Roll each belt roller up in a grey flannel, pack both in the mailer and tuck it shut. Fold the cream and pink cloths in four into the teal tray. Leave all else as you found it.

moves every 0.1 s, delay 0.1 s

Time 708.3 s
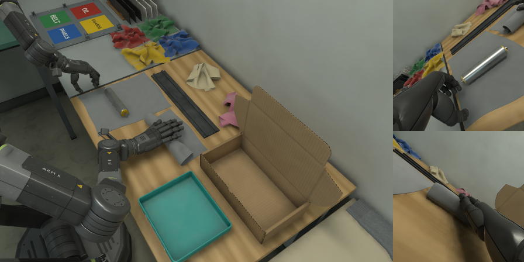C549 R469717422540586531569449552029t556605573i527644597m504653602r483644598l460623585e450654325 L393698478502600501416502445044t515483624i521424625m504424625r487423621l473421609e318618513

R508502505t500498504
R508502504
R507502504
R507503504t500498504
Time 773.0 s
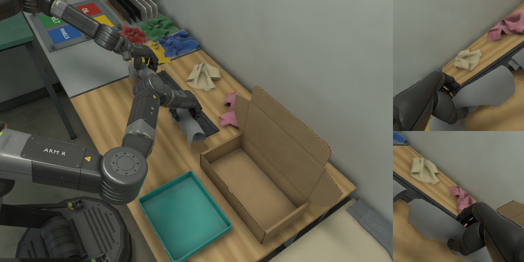C549 R490688431508600505584491554035t517518625i521569626m504567626r487566621l472562609e460636336 L452688490507600505417509445033t516480625i521431626m504432626r487435622l472438609e358618505

hold
hold
hold
hold
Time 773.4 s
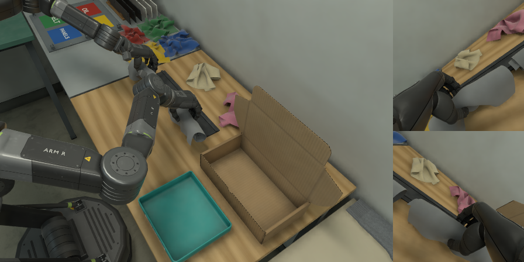C549 R490688431508600505584491554035t517518625i521569626m504567626r487566621l472562609e460636336 L452688490507600505417509445033t516480625i521431626m504432626r487435622l472438609e358618505

hold
hold
hold
hold
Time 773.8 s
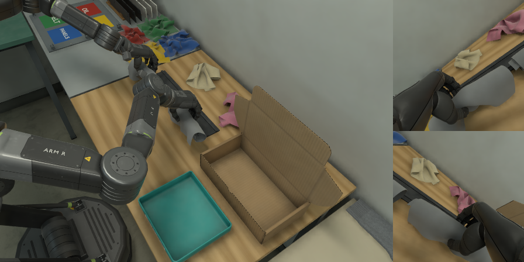C549 R490688431508600505584491554035t517518625i521569626m504567626r487566621l472562609e460636336 L452688490507600505417509445033t516480625i521431626m504432626r487435622l472438609e358618505

hold
hold
hold
hold
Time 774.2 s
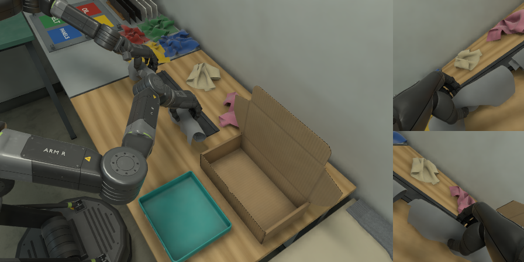C549 R490688431508600505584491554035t517518625i521569626m504567626r487566621l472562609e460636336 L452688490507600505417509445033t516480625i521431626m504432626r487435622l472438609e358618505

R502494501 L500494500
R504490502501500498500 L500490500501500499500
R506486504502500496500 L501486501
R507484504503500496500 L500484501501500499500
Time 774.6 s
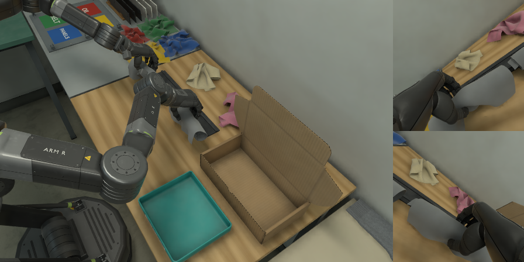C549 R492686432509599506583489554035t517518625i521569626m504567626r487566621l472562609e461635336 L452686490508600506417510445033t516480625i521431626m504432626r487435621l472438609e358617505

R509481505503500496500e503492502 L501482501501500498500
R509481506503500495500 L501481501
R508482506503500495500 L501482501501501498500
R507484505503500496500 L501483501
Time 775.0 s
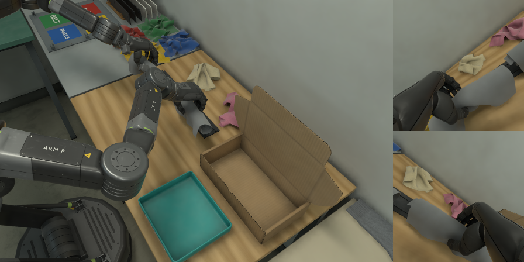C549 R496680435516598510582481554035t517518625i521569626m504567626r487566621l472562609e462633337 L453680491510599507417512446033t516480625i521431626m504432626r487435621l472438609e357614506

R505487503503500497500 L501486500
R503489502502500498500 L500489500500500499500e501493500
R502493501
R500496500 L499497500
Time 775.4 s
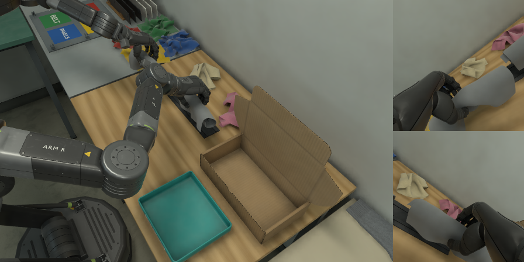C549 R499675437520597513582477553035t517518625i521569626m504567626r487566621l472562609e462632338 L454675492511599508417514446033t516480625i521431626m504432626r487435621l472438609e356612506

hold
hold
hold
hold
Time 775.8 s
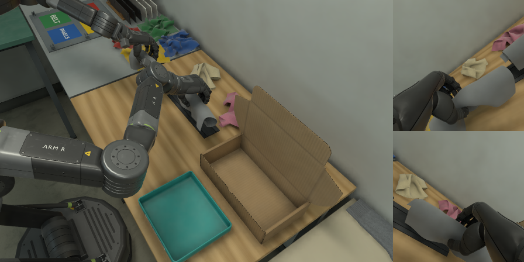C549 R499675437520597513582477553035t517518625i521569626m504567626r487566621l472562609e462632338 L454675492511599507417514446033t516480625i521431626m504432626r487435621l472438609e356612506

hold
L498497499
hold
hold
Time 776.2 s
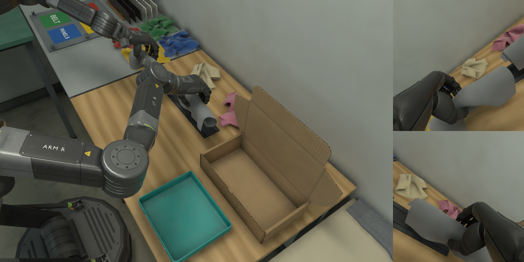C549 R499675437520597513582477553035t517518625i521569626m504567626r487566621l472562609e462632338 L454675492511599507417514446033t516480625i521431626m504432626r487435621l472438609e356612506

hold
hold
hold
L499498499
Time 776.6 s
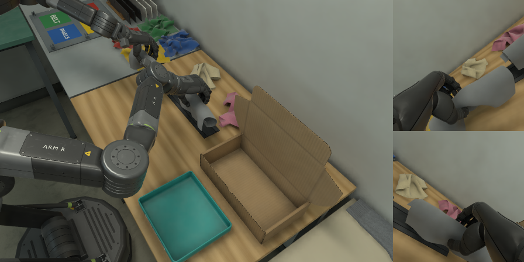C549 R499675437520597513582477553035t517518625i521569626m504567626r487566621l472562609e462632338 L454675492511599507417514446033t516480625i521431626m504432626r487435621l472438609e356612506

B500498500
B500497500
B500495500
B500494500
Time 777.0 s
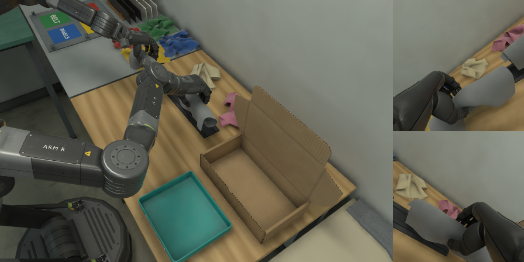C549 R499675436520597513582477553035t517518625i521569626m504567626r487566621l472562609e463632337 L454675491511599507417514446033t516480625i521431626m504432626r487435621l472438609e357612505

B500493500
B500492500
B500491500
B500491500
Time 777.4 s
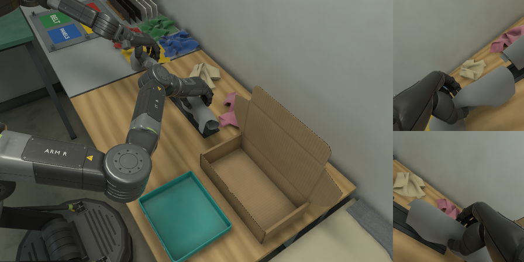C549 R501675433520597513582477553035t517518625i521569626m504567626r487566621l472563609e464632334 L456675488511599507417514446033t516480625i521431626m504432626r487435621l472438609e359612502

B500490499
B500490499
B500490500
B500490500
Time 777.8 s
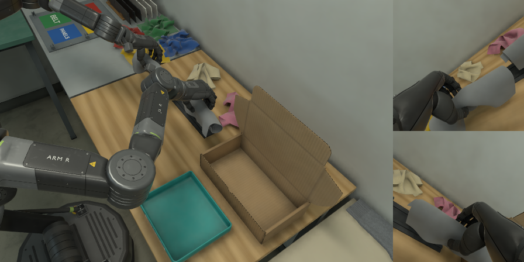C549 R504675429520597513582477553035t517518625i521569626m504567626r487566621l472562609e467632330 L459675484511599507417514446033t516480625i521431626m504432626r487435621l472438609e361612499

B500490500
B500490500
B500491500
B500491500
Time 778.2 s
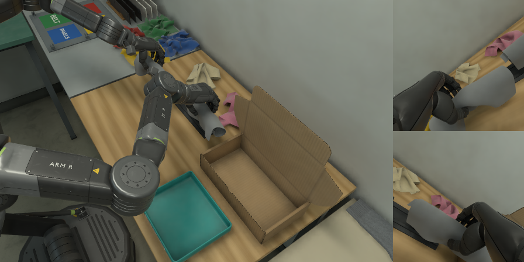C549 R506675426520597513582477553035t517518625i521569626m504567626r487566621l472562609e469632326 L461675481511599507417514446033t516480625i521431626m504432626r487435621l472438609e364612495

B500492500
B500494500
B500495499
B500496500
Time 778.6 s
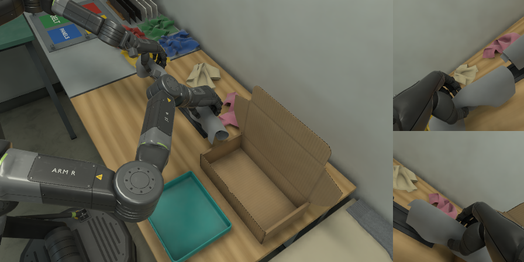C549 R508675423520597513582477553035t517518625i521569626m504567626r487566621l472563609e471632324 L463675478511599508417514446033t516480625i521431626m504432626r487435621l472438609e366612493

hold
hold
B500499499
B500498499
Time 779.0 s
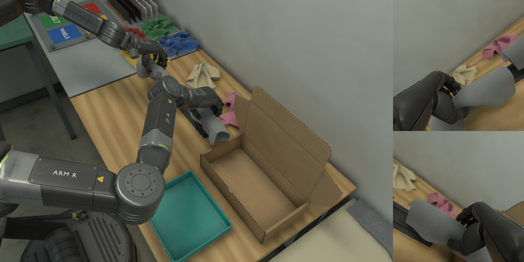C549 R508675422520597513582477553035t517518625i521569626m504567626r487566621l472562609e471632323 L463675478511599507417514446033t516480625i521431626m504432626r487435621l472438609e366612492

B500497500
B500495500
B500494500
B500493500
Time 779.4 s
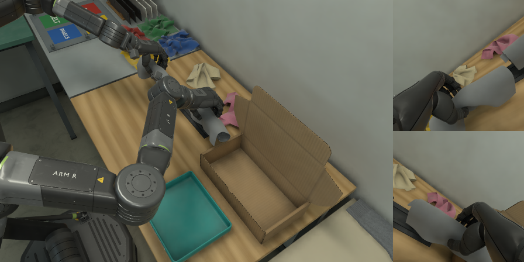C549 R509675421520597513582477553035t517518625i521569626m504567626r487566621l472563609e472632322 L464675476512599507417514447033t516480625i521431626m504432626r487435621l472438609e367612490

B500492500
B500491500
B500491500
B500490500
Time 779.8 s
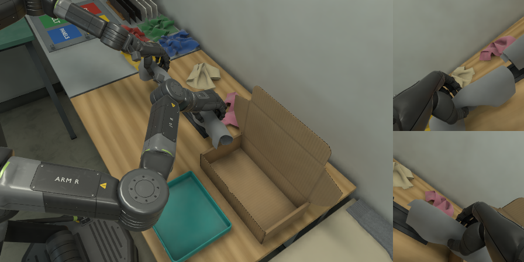C549 R511675418520597513582477553035t517518625i521569626m504567626r487566621l472563609e474632319 L466675473511599507417514447033t516480625i521431626m504432626r487435621l472438609e369612487

B500490500
B500490500
B500489499
B500490499
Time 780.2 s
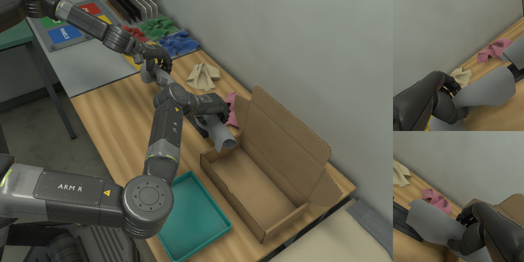C549 R513675414520597513582477553035t517518625i521569626m504567626r487566621l472563609e476632315 L469675469511599507417514447033t516480625i521431626m504432626r487435621l472438609e372612484

B500490500
B500491500
B500492500
B500493500
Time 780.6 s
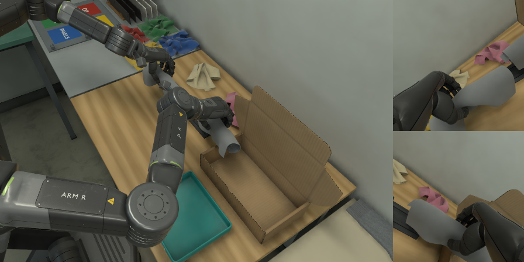C549 R516675410520597513582477553035t517518625i521569626m504567626r487566621l472563609e479632311 L471675466511599507416514447033t516480625i521431626m504432626r487435621l472438609e374612480

B500494500
B500495500
B500496500
hold
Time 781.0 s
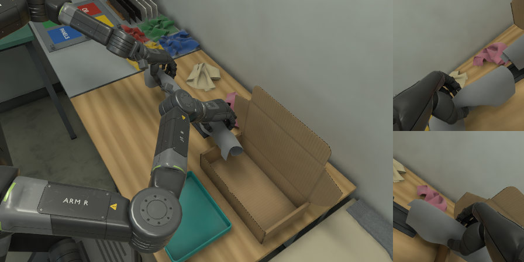C549 R517675408520597513582477553035t517518625i521569626m504567626r487566621l472563609e480632309 L473675464511599507417514447033t516480625i521431626m504432626r487435621l472438609e375612478

B500499500
hold
B500498500
B500497500
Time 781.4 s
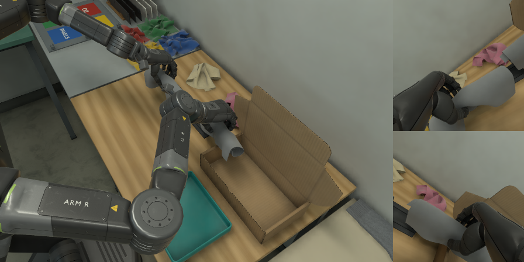C549 R517675408520597513582477553035t517518625i521569626m504567626r487566621l472563609e480632309 L473675463512599507417514447033t516480625i521431626m504432626r487435621l472438609e375612478

B500495500
B500494500
B500493500
B500492499
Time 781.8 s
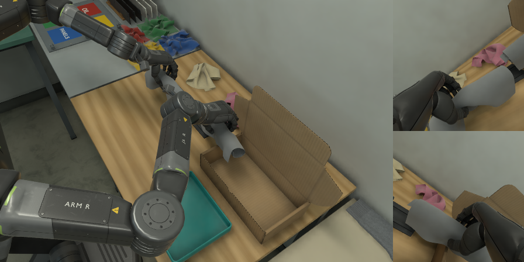C549 R519675406520597513582477553035t517518625i521569626m504567626r487566621l472563609e481632307 L474675461512599507417514447033t516480625i521431626m504432626r487435621l472438609e377612476

B500491499
B500491500
B500490500
B500490500
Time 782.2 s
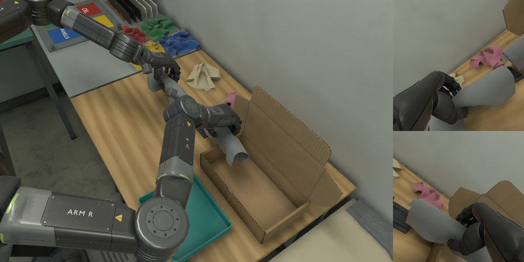C549 R521675403520597513582477552035t517518625i521569626m504567626r487566621l472563609e484632303 L476675458511599507416514447033t516480625i521431626m504432626r487435621l472438609e379612472

B500490500
B500489500
B500489500
B500490500
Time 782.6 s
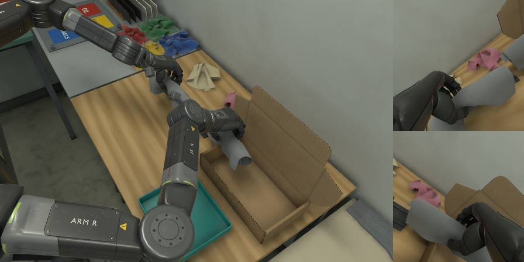C549 R523675399520597513582477552035t517518625i521569626m504567626r487566621l472563609e486632300 L479675454512599507416514447033t516480625i521431626m504432626r487435621l472438609e382612469

B500491499
B500492499
B500493500
B500494500
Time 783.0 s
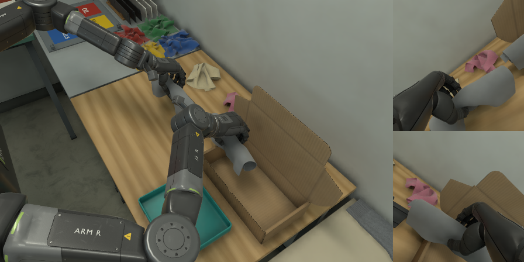C549 R526675395520597513582477552035t517518625i521569626m504567626r487566621l472563609e488632296 L481675451511599507416514447033t516480625i521431626m504432626r487435621l472438609e384612466

B500495500
B500496500
hold
hold
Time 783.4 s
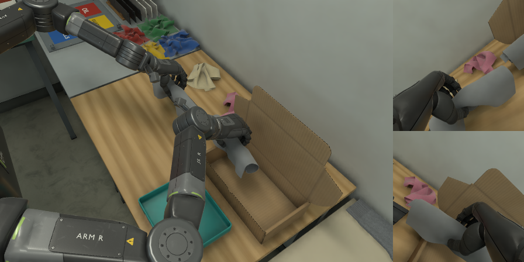C549 R527675394520597513582477552035t517518625i521569626m504567626r487566621l472563609e489632295 L482675449511599507416514447033t516480625i521431626m504432626r487435621l472438609e385612464

B500499500
B500498500
B500497500
B500495500
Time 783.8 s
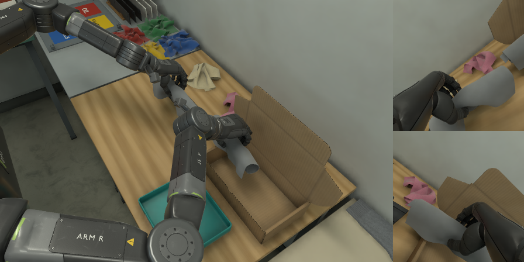C549 R527675393520597513582477552035t517518625i521569626m504567626r487566621l472563609e489632294 L482675449512599507416514447033t516480625i521431626m504432626r487435621l472438609e385612463

B500494500
B500493500
B500492500
B500491500
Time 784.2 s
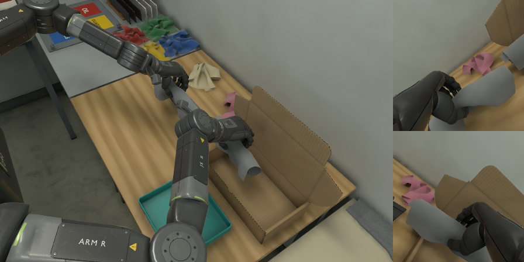C549 R528675391520597513582477552035t517518625i521569626m504567626r487566621l472563609e491632292 L484675446512599507416514447033t516480625i521431626m504432626r487435621l472438609e387612461

B500491500
B500490499
B500490499
B500490500
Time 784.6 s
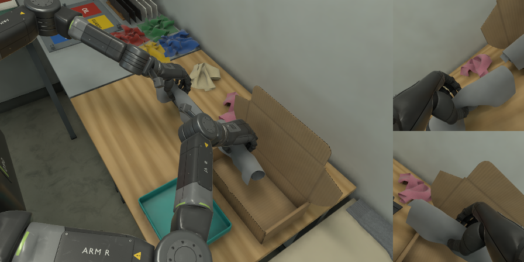C549 R531675387520597512582477552035t517518625i521569626m504567626r487566621l472563609e493632288 L486675443512599507416514447033t516480625i521431626m504432626r487435621l472438609e389612457

B500490500
B500490500
B500490500
B500491500
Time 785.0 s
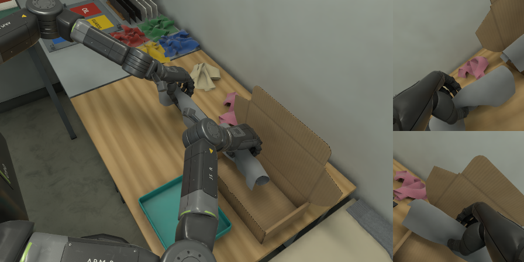C549 R533675383520597513582477552035t517518625i521569626m504567626r487566621l472563609e496632284 L489675439512599507416514447033t516480625i521431626m504432626r487435621l472438609e392612454

B500492500
B500493500
B500494500
B500495500
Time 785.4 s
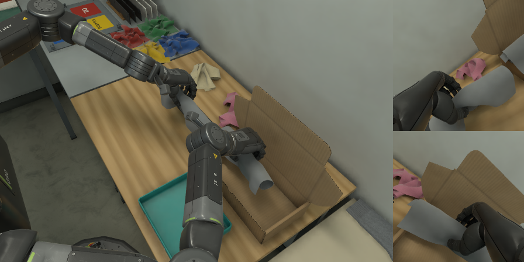C549 R535675381520597513582477552035t517518625i521569626m504567626r487566621l472563609e497632282 L491675436511599507416514447033t516480625i521431626m504432626r487435621l472438609e393612451

hold
B500498500
hold
B500499500
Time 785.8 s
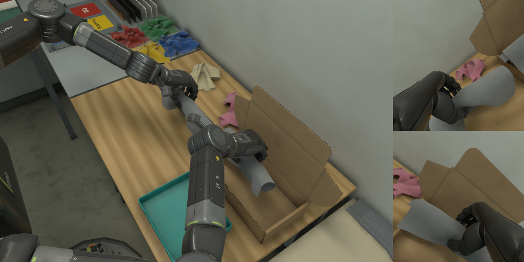C549 R536675379520597513582477552035t517518625i521569626m504567626r487566621l472563609e498632281 L491675435512599507416514447033t516480625i521431626m504432626r487435621l472438609e394612450

B500497499
B500495499
B500493500
B500492500
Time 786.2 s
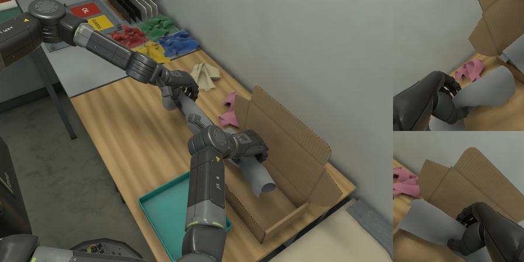C549 R536675378520597512582477552035t517518625i521569626m504567626r487566621l472563609e499632279 L492675434512599507416514447033t516480625i521431626m504432626r487435621l472438609e395612449

B500491500
B500491500
B500490500
B500490500
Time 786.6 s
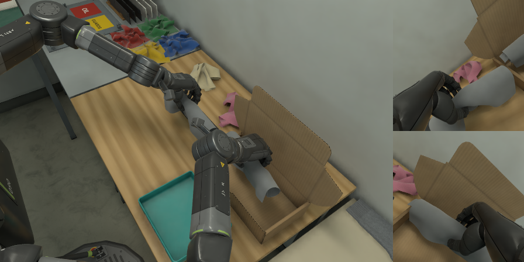C549 R539675375520597513582477552035t517518625i521569626m504567626r487566621l472563609e501632276 L494675430512599507416514447033t516480625i521431626m504432626r487435621l472438609e397612445

B500490500
B500491500
B500492500
B500494500
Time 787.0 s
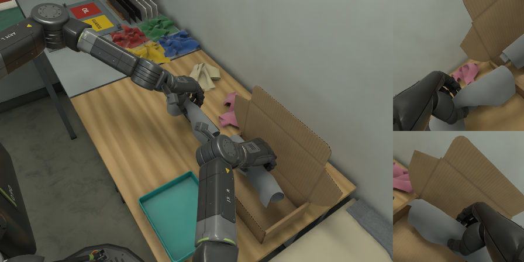C549 R541675371520597513582477552035t517518625i521569626m504567626r487566621l472563609e503632272 L497675427512599507416514447033t516480625i521431626m504432626r487435621l472438609e399612442

B500495499
hold
hold
hold
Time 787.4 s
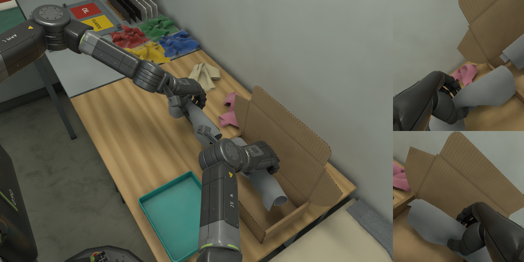C549 R542675369520597513582477552035t517518625i521569626m504567626r487566621l472563609e504632271 L498675425511599507416514447033t516480625i521431626m504432626r487435621l472438609e400612441

hold
hold
hold
hold
R499499499
